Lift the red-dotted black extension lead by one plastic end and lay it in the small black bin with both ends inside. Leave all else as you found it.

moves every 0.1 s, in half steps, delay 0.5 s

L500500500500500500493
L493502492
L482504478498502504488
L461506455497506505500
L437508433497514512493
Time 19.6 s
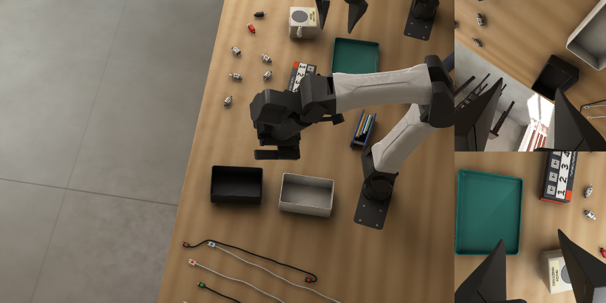C557 R572861574472584454406465494075 L531853483464591520507524403075

L416510412493522519500
L400512398493530525493
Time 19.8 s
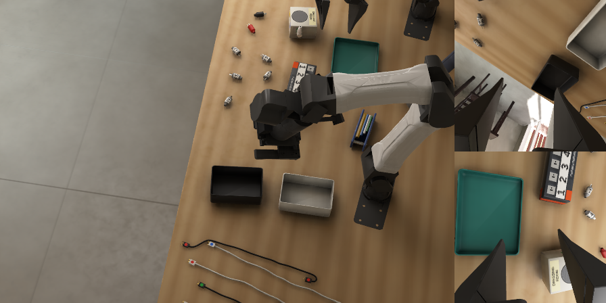C557 R572861574472584454406465494075 L531854482464591520508524403068

L394512393490536531500
L389514388488542534493
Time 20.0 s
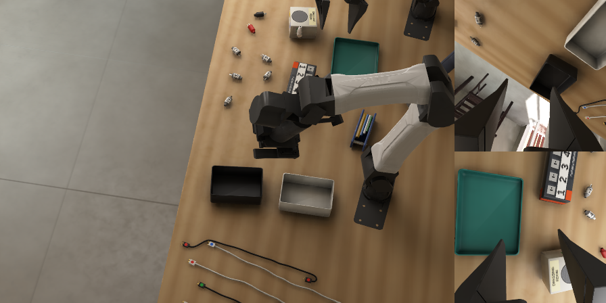C557 R572861574472584454406465494075 L529854479465592519509524403054

L387518387487546538500
L386526385484550539493
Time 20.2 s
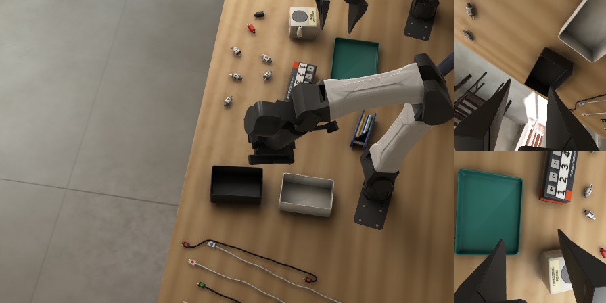C557 R572861574472584454406465494075 L525855474464591519508523403054

L389538388484552539500
L394550393485554537500
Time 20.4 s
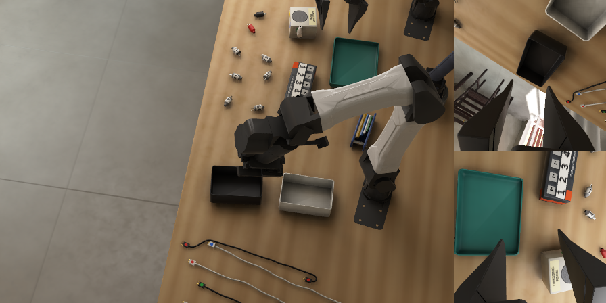C557 R572861574472584454406465494075 L518857465461590519503522402047

L400564402486554535500
L408572415486554533500
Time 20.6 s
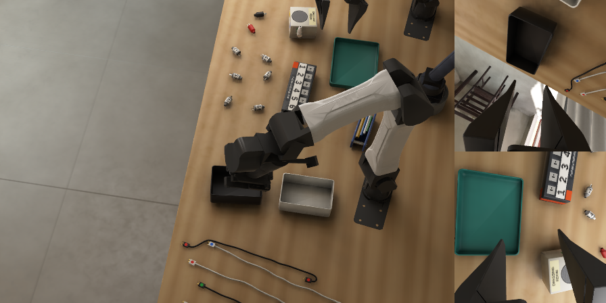C557 R572861574472584454406465494075 L511858457456588520494519402040

L421568432487550532500
L436556448489542528500
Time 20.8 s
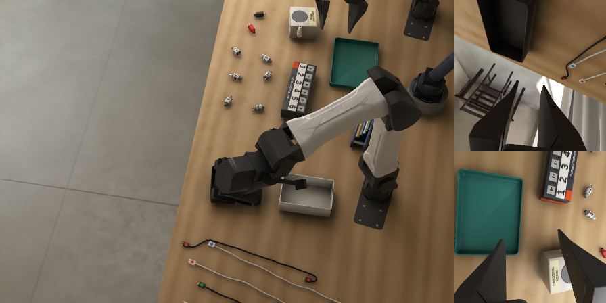C557 R572861574472584454406465494075 L504861448452585522484516403033

L452536466492532523500
L467518480
